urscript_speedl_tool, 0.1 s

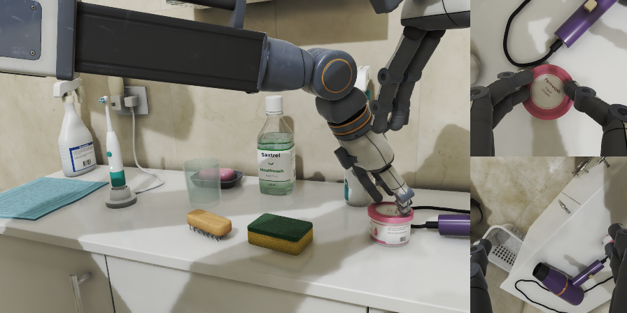R 185 80 345, 0 100 0, -36 0 93, 126, tips 0 -75 146, 12 74 147, -12 74 147. L 236 243 580, 49 85 21, 23 11 -97, 36, tips 0 26 144, 12 -25 146, -12 -30 146. Camera 315, -2 26 97, 100 7 0

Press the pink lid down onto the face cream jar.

speedl(in_tool([-0.008, 0.004, 0.005, 0.00, 0.00, 0.00]), a=5) # right
rq_move(0) # right
set_thumb([0.000, 0.000, 0.000]) # right
set_index([0.000, 0.000, 0.000]) # right
set_middle([0.000, 0.000, 0.000]) # right
speedl(in_tool([0.047, -0.004, -0.132, 0.00, 0.00, 0.00]), a=5) # left
rq_move(170) # left
set_thumb([0.000, 0.084, 0.014]) # left
set_index([0.000, -0.076, 0.010]) # left
set_middle([0.000, -0.080, 0.006]) # left
